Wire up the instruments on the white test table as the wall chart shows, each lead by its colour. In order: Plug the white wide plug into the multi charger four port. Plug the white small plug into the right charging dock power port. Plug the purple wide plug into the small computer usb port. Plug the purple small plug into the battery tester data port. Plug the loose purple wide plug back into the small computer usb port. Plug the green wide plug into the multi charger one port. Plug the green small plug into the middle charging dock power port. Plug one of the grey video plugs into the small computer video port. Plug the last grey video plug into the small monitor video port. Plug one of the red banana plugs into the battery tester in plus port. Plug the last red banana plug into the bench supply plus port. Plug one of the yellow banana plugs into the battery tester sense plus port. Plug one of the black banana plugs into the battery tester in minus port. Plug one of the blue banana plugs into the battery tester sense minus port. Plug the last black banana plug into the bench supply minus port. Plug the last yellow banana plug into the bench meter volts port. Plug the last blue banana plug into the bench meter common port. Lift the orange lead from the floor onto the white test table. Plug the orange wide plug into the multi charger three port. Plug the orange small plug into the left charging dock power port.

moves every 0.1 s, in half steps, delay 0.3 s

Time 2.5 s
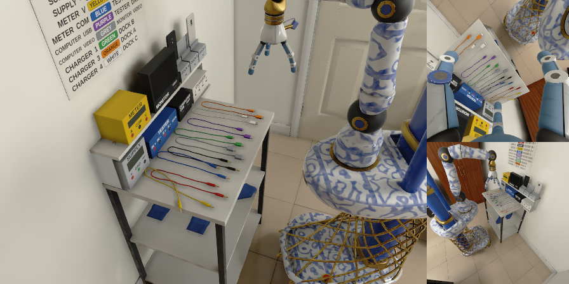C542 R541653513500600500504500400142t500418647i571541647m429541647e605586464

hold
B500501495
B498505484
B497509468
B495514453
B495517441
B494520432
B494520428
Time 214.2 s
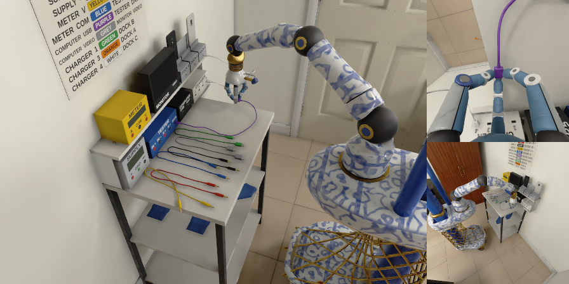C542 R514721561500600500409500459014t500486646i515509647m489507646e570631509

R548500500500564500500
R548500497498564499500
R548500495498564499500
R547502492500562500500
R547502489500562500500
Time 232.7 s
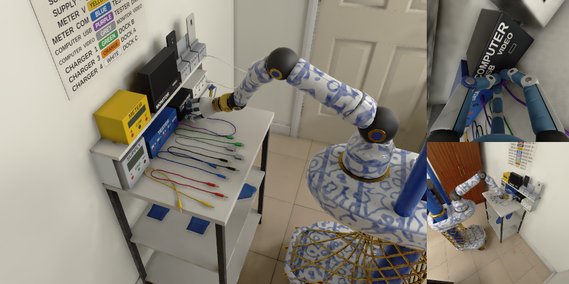C542 R460723542417544534540590482004t500498642i512506646m487507646e545634480

R488500506m537489472
Rt500501500
hold
Rm538490472
hold
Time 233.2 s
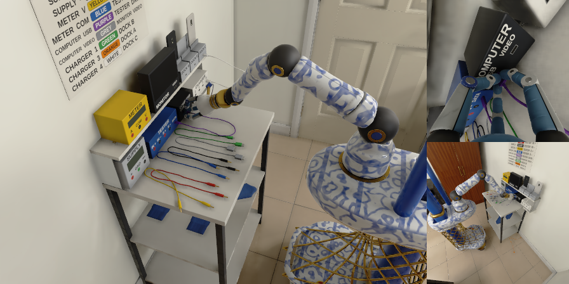C542 R459722543419549533545587480004t500498642i511506646m487507646e546632481

Ri470489479m530488479
R493500502t500500501i489497495m512497495
R498500503t500499500i500501500m500500501
R499500502t500499500i501501500m499501500
R502500501t500497500
R504500498t500497500i501501500m499501499
R507498498t500491501i504503499m497503499
R512496494t500486502i508505499m493505499
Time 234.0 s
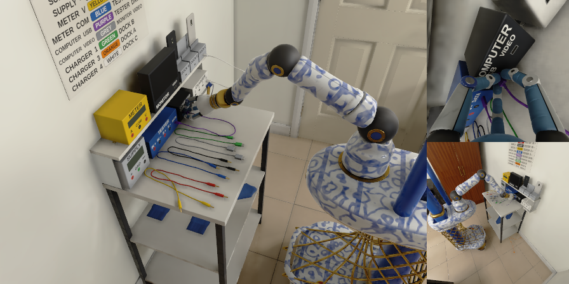C542 R459722543419549533545587480008t500497643i513507647m484508647e546632481

R518492494t500487503i506504500m494505500
R526488490t500491503i503502501m497502501
R530482488497500500500t500495502m501500501
R531480487488504498500m503498500
R531476487477510497500
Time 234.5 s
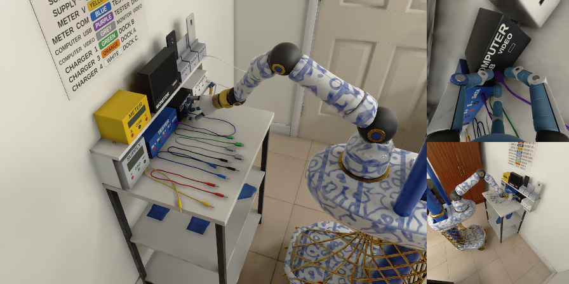C542 R462722542419549533545587480027t500483645i519511646m478512646e546630480

R536468480463520499500t500499500
R543462475453530498500
R546464471448540497500
R545470469448546494500
R541480471448550494500
